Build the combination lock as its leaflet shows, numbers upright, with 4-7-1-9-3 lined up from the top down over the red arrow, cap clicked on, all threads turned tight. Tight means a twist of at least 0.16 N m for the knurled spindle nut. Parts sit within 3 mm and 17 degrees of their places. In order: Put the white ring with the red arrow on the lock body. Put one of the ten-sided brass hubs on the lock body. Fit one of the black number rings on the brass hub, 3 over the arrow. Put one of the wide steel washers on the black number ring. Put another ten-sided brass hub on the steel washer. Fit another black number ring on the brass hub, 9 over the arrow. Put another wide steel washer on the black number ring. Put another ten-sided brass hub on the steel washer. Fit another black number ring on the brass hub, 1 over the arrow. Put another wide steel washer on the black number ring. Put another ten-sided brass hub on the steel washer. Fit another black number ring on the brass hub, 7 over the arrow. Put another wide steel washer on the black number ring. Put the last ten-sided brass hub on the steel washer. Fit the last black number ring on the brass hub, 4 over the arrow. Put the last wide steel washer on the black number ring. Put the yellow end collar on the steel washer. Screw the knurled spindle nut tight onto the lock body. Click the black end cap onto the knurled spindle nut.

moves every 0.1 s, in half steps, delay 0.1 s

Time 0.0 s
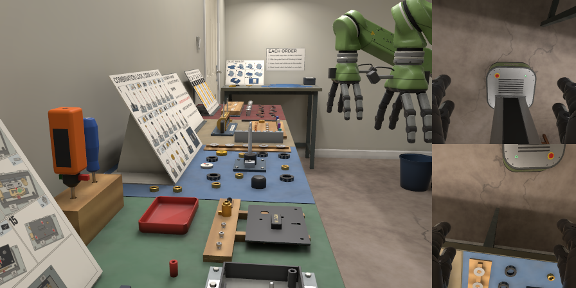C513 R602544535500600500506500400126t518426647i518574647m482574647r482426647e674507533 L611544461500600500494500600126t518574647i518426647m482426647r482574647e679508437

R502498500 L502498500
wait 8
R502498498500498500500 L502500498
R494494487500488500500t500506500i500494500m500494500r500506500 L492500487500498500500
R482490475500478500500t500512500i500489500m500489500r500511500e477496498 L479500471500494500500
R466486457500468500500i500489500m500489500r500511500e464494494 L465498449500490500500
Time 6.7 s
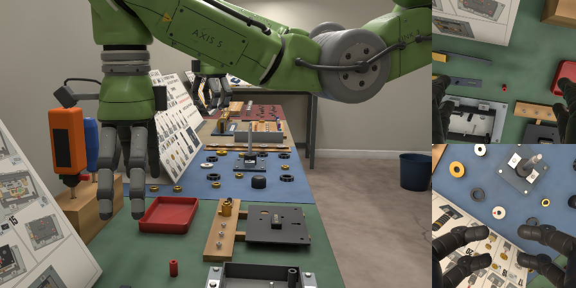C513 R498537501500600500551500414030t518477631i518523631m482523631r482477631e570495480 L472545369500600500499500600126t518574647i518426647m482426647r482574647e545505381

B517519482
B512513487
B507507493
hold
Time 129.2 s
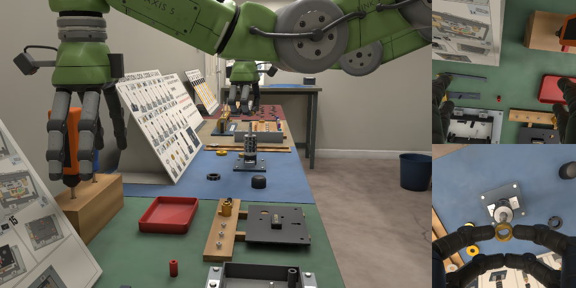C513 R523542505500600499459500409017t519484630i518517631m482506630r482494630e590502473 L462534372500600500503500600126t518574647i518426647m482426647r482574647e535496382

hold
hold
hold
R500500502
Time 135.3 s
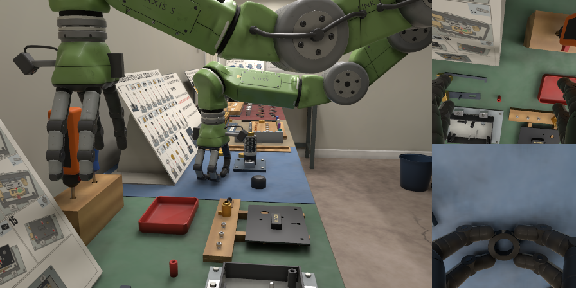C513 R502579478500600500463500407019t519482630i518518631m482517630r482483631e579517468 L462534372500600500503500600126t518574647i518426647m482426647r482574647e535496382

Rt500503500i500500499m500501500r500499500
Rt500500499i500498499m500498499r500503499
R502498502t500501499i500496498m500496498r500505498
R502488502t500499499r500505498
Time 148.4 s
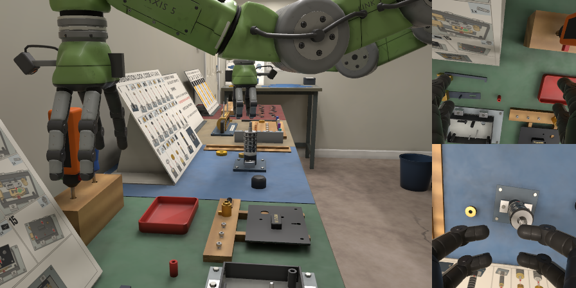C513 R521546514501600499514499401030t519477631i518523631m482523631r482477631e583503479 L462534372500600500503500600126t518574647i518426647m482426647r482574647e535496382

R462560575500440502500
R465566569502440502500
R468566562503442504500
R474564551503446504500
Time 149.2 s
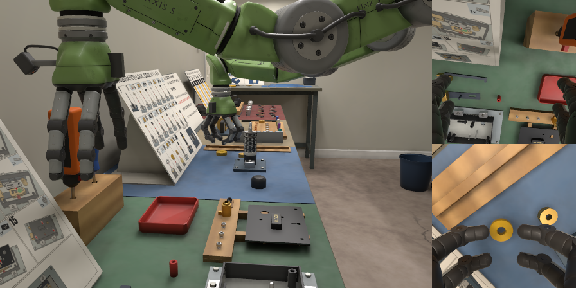C513 R508570538501600500579499438030t519477631i518523631m482523631r482477631e569503492 L462534373500600500503500600126t518574647i518426647m482426647r482574647e535496382

hold
hold
hold
R502512500
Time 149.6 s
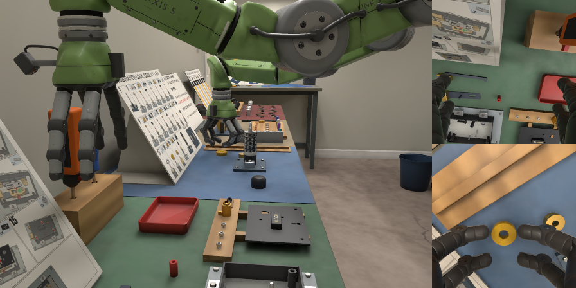C513 R508571538500600500580500440030t519477631i518523631m482523631r482477631e570504492 L462534372500600500503500600126t518574647i518426647m482426647r482574647e535496382

R502526500502500500500
R502530500
R502526500
R502518500
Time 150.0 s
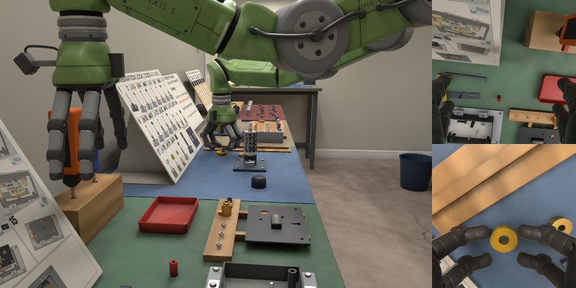C513 R508577538500600500580500440030t519477631i518523631m482523631r482477631e570506492 L462534373500600500503500600126t518574647i518426647m482426647r482574647e535496382

R502512500
hold
hold
hold
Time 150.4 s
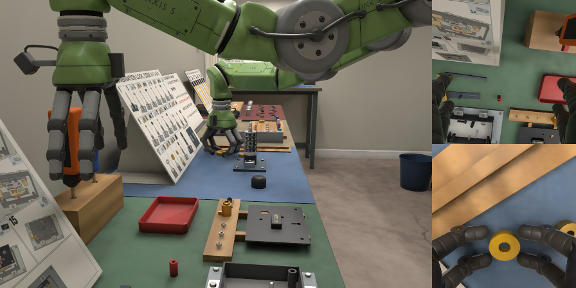C513 R508579538500600501580500440030t519477631i518523631m482523631r482477631e569506492 L462534372500600500503500600126t518574647i518426647m482426647r482574647e535496382

Rt500506500i500495500m500495500r500506500
hold
Ri500495500m500495500
Rt500503500i500495500m500495500r500505500
Ri500495500m500495500
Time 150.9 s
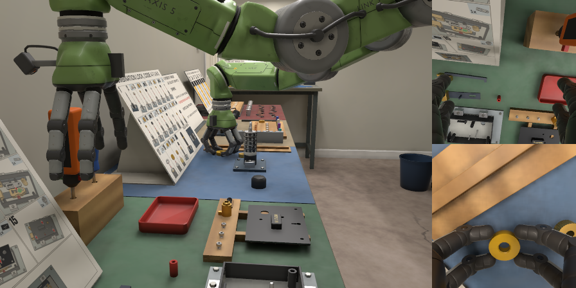C513 R508579538500600501580500440019t519483631i518518631m482518631r482483631e569506492 L462534372500600500503500600126t518574647i518426647m482426647r482574647e535496382

Rt500502500i500499500m500499500r500501500
Rt500499500i500498499m500498499r500503499
Rt500501498i500495497m500495497r500506496
R504494497
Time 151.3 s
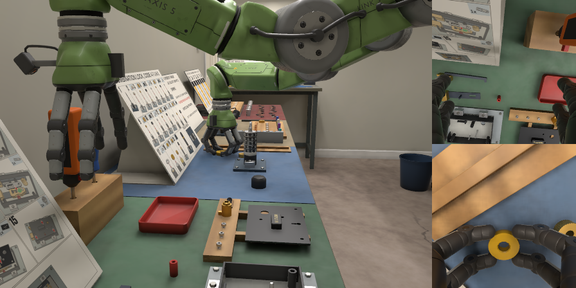C513 R508579538500600501580500440017t519483631i518517631m482517631r482484632e569506492 L462534372500600500503500600126t518574647i518426647m482426647r482574647e535496382

R504482497r500506497
R505462493m500496498r500505498
R508440487
R516424475
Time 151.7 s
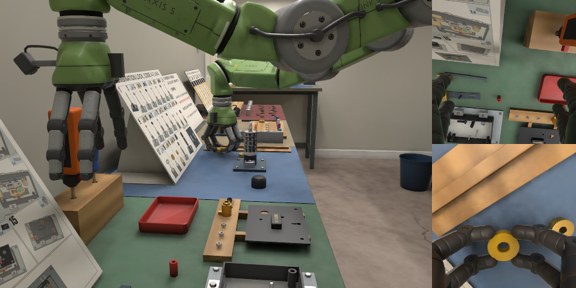C513 R508573537500600501580501440016t519483630i518516631m482516631r482484630e571505490 L462534373500600500503500600126t518574647i518426647m482426647r482574647e535496382

R522412462
R530410448
R536416437
R541428428
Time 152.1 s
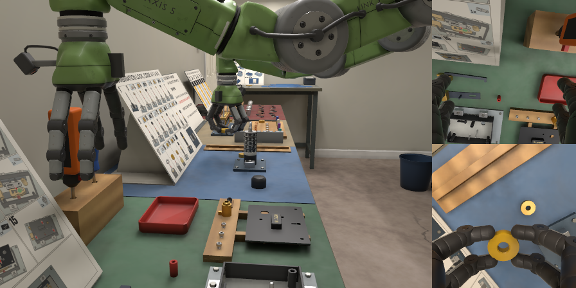C513 R513555528499600501580502440016t519483630i518516631m482515631r482485630e579502483 L462534372500600500503500600126t518574647i518426647m482426647r482574647e535496382

R545440419
R547456419
R544474424
R536486439r500504499
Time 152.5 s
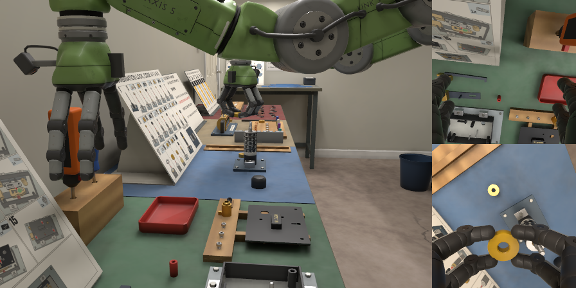C513 R523543511499600502580502440016t519483630i518516631m482515631r482485630e591500473 L462534372500600500503500600126t518574647i518426647m482426647r482574647e535496382

R525494457
R514500475
Rt499501500
hold
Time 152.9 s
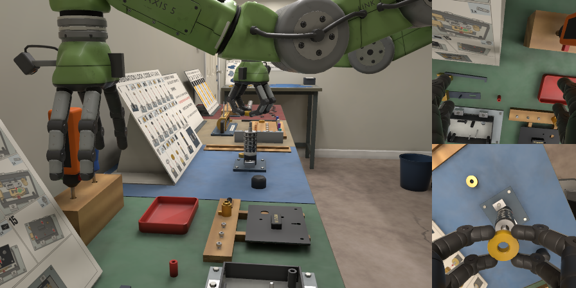C513 R528542503500600501580501440016t519483630i518516631m482515631r482484631e595500471 L462534372500600500503500600126t518574647i518426647m482426647r482574647e535496382

hold
R504498499
R504502499500500498500
R504512499501500496500
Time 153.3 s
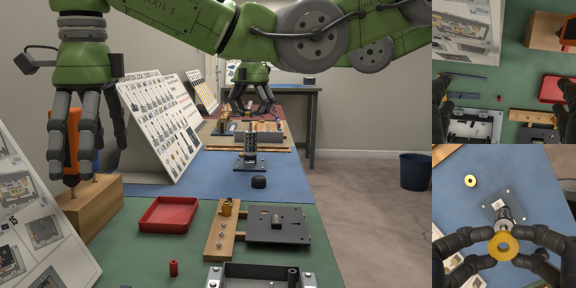C513 R528542503500600501580500440017t518482630i518516631m482516631r482484631e594500471 L462534372500600500503500600126t518574647i518426647m482426647r482574647e535496382

R502520502
R502524502502500498500
R502526500
R502526500
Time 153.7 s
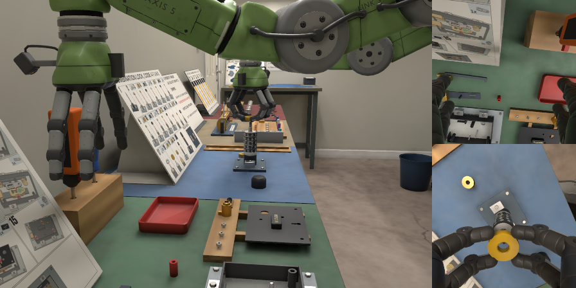C513 R528547504503600501580498440017t518482630i518516631m482516631r482484631e594502471 L462534372500600500503500600126t518574647i518426647m482426647r482574647e535496382

R502524500
R504522499
R504516499t500501499i500498499m500498499r500502499
R502508500t500500499i500499500m500499500r500501500
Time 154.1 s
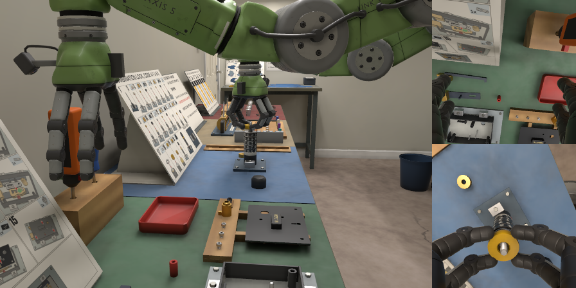C513 R528552504503600501580498440017t518482630i518516631m482516631r482484631e595505470 L462534372500600500503500600126t518574647i518426647m482426647r482574647e535496382

Rt500499500i500501500m500501500r500499500
Rt500498500i500502500m500502500r500498500
Rt500497501i500503500m500503500r500497500
Rt500497500i500503500m500504500r500497500
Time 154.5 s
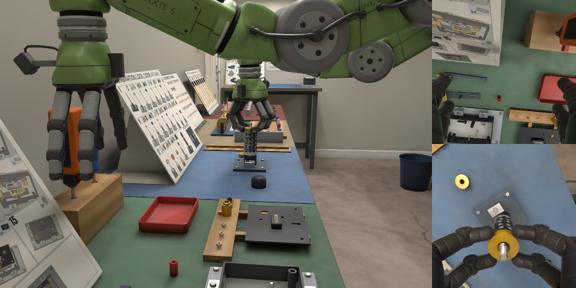C513 R528553504503600502580499440020t518481630i518517631m482517631r482483631e595505470 L462534372500600500503500600126t518574647i518426647m482426647r482574647e535496382

Ri500503500r500497500
Ri500503500m500503500r500497500
hold
R502496500t500502501i500499500m500499500r500501500
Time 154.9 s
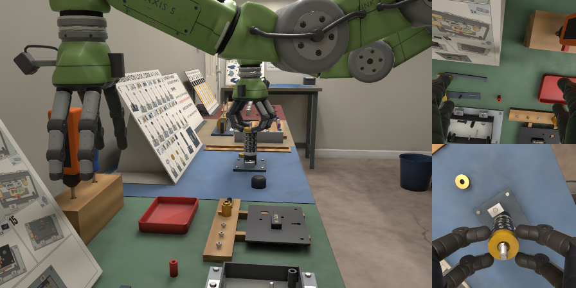C513 R528553504503600502580499440026t518478630i518521631m482521631r482479631e595505470 L462534372500600500503500600126t518574647i518426647m482426647r482574647e535496382

R502480500
R503464506500496500500t500502500
R500458524500486500500
R497466545498474500500
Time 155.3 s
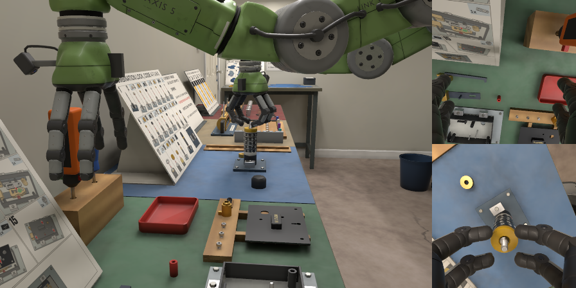C513 R528547506503600502583499444023t518481631i518519631m482520631r482480631e593502471 L462534372500600500503500600126t518574647i518426647m482426647r482574647e535496382

R494506564498458500500
R492550576498448500500
R492574576498440502500
R495582568500436502500
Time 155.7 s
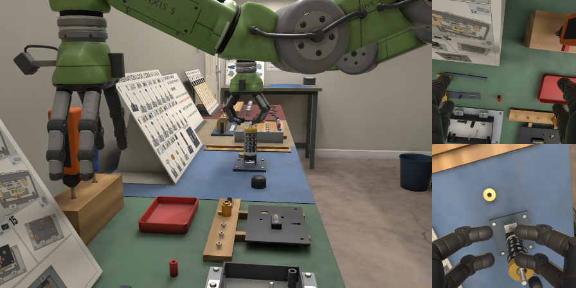C513 R525555521502600500597498478022t518481631i518519631m482519631r482481631e587502478 L462534372500600500503500600126t518574647i518426647m482426647r482574647e535496382

R496578551501440504500
R498568537501446504500
R500550522501458504500
R502532512501472504500
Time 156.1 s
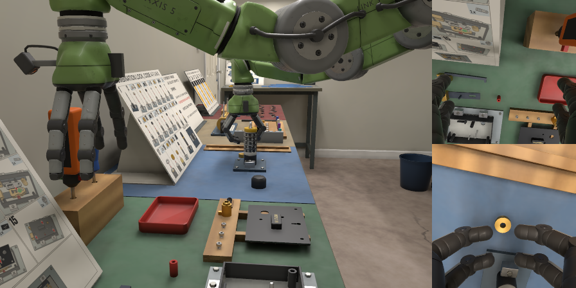C513 R524569530501600500599499517022t518481631i518519631m482519631r482481631e584505482 L462534373500600500503500600126t518574647i518426647m482426647r482574647e535496382

R503516504501486504500
R500504500
hold
hold
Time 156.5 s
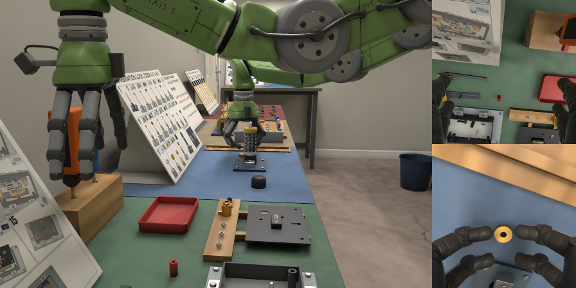C513 R524571530500600500597500523022t518481631i518519631m482519631r482481631e585506482 L462534372500600500503500600126t518574647i518426647m482426647r482574647e535496382

R502514500
R502526502
R502530502
R502526500
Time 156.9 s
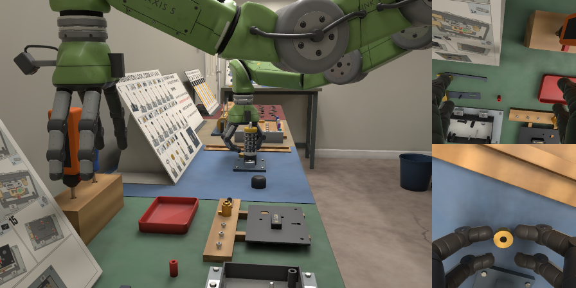C513 R524576531500600500597500523022t518481631i518519631m482519631r482481631e584508483 L462534372500600500503500600126t518574647i518426647m482426647r482574647e535496382

R502520500
R502512500t500502500i500497500m500497500r500503500
Rt500504500i500495500m500495500r500506500
Ri500495500m500495500
